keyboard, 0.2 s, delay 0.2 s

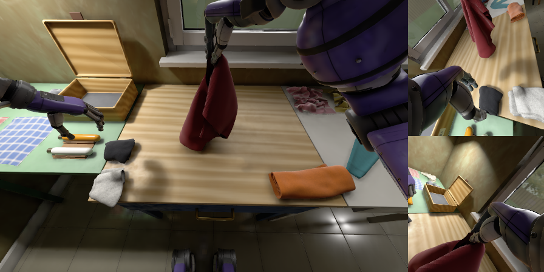R 19 150 372, -19 95 26, -58 -32 75, 1, tips 13 36 126, 19 52 126, 4 51 127, -13 47 121. L -374 332 272, -11 99 -9, -78 -14 -61, 60, tips 15 -9 124, 21 -85 126, 4 -84 126, -13 -85 122. Base. Head 0 53. Camera 1293, 0 80 61, 100 0 0

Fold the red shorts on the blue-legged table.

R> d19 r9 w8 i1 e1 j1 x1 L> x1
